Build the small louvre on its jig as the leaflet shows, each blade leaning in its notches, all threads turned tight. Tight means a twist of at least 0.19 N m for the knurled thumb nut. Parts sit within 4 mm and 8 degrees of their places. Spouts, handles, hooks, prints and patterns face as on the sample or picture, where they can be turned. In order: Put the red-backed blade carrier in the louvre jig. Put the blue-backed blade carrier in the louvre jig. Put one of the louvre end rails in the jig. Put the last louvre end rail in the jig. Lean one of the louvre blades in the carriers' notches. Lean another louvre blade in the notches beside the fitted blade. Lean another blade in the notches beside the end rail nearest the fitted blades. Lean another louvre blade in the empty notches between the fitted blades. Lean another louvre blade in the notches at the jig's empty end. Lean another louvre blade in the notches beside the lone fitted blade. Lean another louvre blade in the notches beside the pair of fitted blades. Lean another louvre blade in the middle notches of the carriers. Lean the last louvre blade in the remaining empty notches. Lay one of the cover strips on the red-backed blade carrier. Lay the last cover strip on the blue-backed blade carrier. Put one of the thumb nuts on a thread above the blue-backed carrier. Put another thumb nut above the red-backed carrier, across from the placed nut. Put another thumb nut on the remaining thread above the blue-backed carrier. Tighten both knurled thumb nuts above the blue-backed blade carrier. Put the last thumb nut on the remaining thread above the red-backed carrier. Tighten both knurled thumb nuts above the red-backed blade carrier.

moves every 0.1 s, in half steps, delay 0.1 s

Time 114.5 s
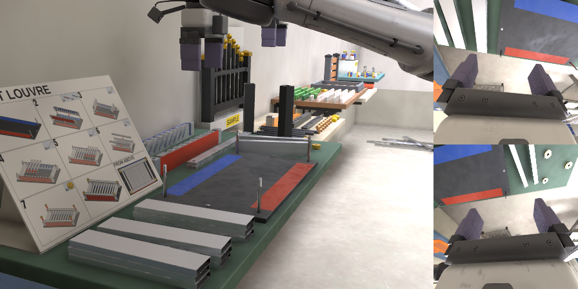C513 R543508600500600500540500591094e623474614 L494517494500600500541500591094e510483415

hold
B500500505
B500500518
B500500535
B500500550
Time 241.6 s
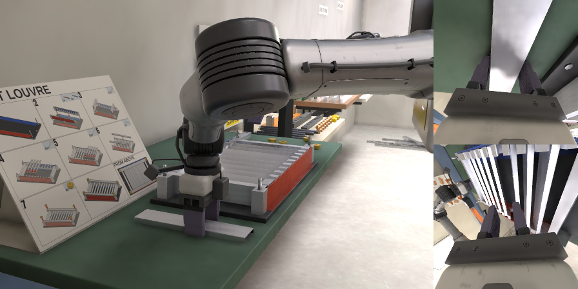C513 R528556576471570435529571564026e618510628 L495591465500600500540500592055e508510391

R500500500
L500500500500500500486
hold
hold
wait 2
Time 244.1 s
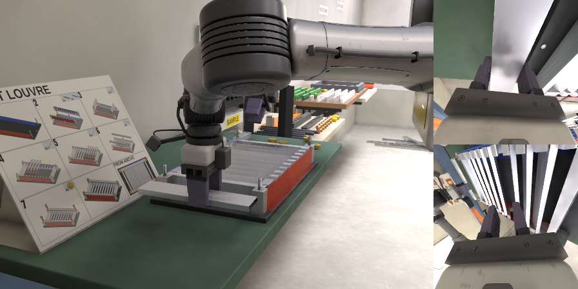C513 R528556576471570435529571564026e618510628 L498575470503600507540492591049e509503390

L537450593522500490500e487486544
L540466599521500489500
L541474602521500489500
L543482603522500490500
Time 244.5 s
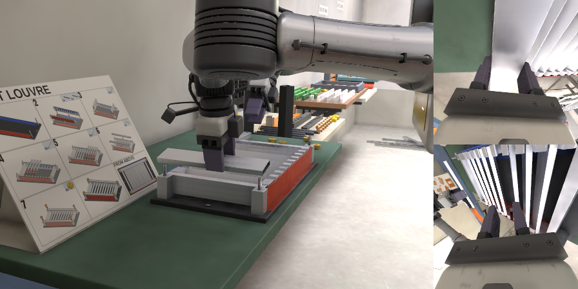C513 R528557576471571435529571564026e619511628 L505564489510597522539476589049e506501399

L543490603523500493500e487518564
L543494603521500492500e489516568
L543498603522500490500e492522575
L545498604522502490500e495530574
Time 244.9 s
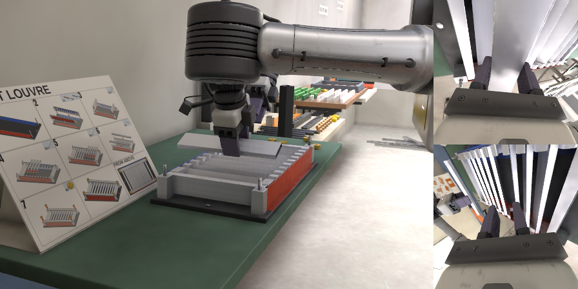C513 R528556576471571435529571564026e619510628 L515561511516592537537460584049e503504414

L543498603523500493500e498530573
L543500603521500492500e502528574
L543500603522500490500e506532579
Re500500500 L543502603522500490500e511534579
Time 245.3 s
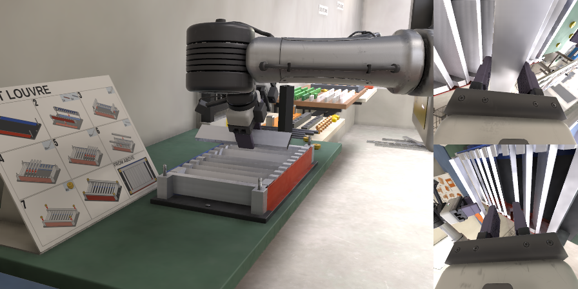C513 R528556576471571435529571564026e618510628 L524561533522584550534445576049e502510430

L541506602521500492500
L536516594520500494500
L531532580515500495500
L519534549
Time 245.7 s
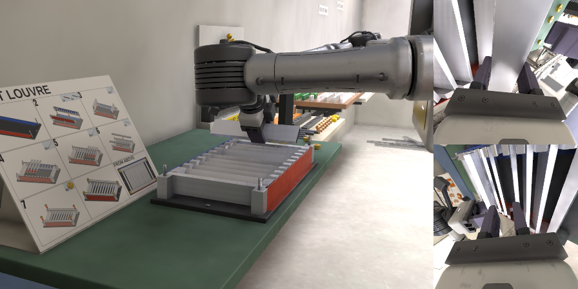C513 R528556576471571435529571564026e618510628 L533562554528574562530432567049e505518446

R501500498 L508530521504498500500
L500520504
L498508499500500500500
hold
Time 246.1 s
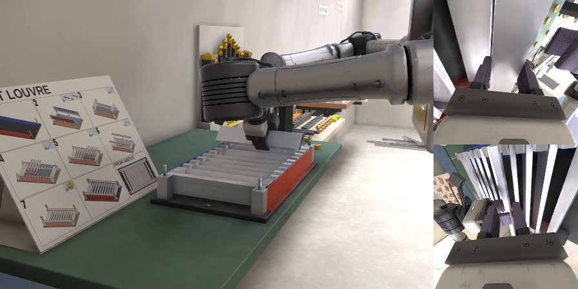C513 R528556576471571435529571564026e619510628 L535568561528571565528429565049e508524452

hold
R495510492 L497506493
R491522480 L494514487
R484538465 L491522480e496506484
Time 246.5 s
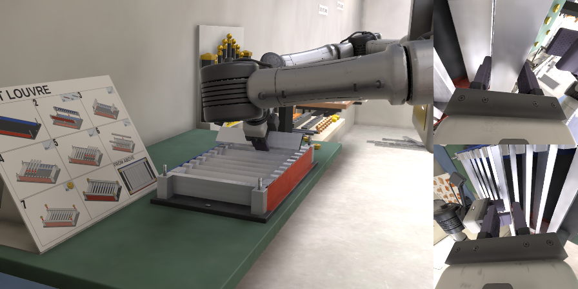C513 R528557576471571435529571564026e618510628 L535569561529571565529429565049e508524451

R479550454 L490524478
R479550454 L493518481
R482542461500500500491 L494516487
R488528474
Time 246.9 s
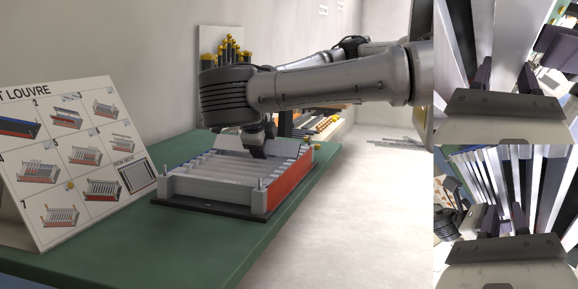C513 R524566567471571435529571564026e610513627 L533573557528571565529429565049e507526448

R495518485
hold
R499502497 L500500500
hold
